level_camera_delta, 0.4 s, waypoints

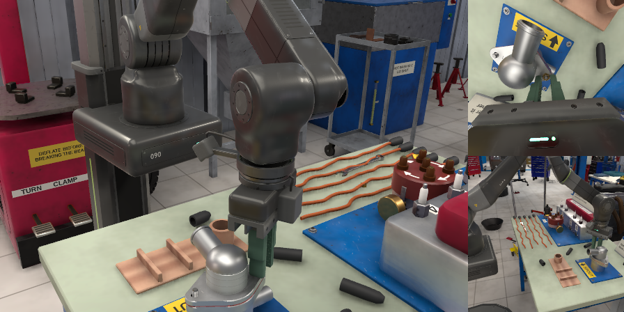R 39 375 525, 0 100 0, 44 0 90, 17. Camera 465, 0 39 92, 100 -1 0

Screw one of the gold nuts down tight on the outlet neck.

R500500503500453500500
